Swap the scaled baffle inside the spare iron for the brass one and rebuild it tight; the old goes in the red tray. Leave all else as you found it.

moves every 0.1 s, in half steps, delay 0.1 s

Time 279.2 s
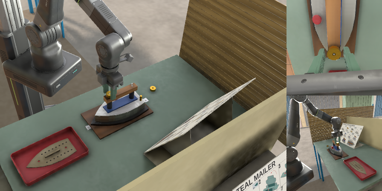C545 R484726473500600500579500438037e437612531

R499500503500388500500
R498500501500390500500
R498498501500390500500
R498498501500388500500
R499498503500396500500
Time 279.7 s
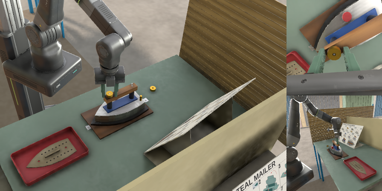C545 R484726473500600500593500537037e437612531

R499498503500436500500
R498498501500476500500
hold
hold
R499500503499502498463
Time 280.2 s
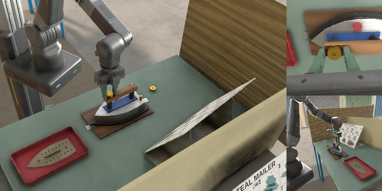C545 R484726473500600500578500562037e437612531

hold
R498498501500500500500
hold
hold
hold
R498498501500508500500
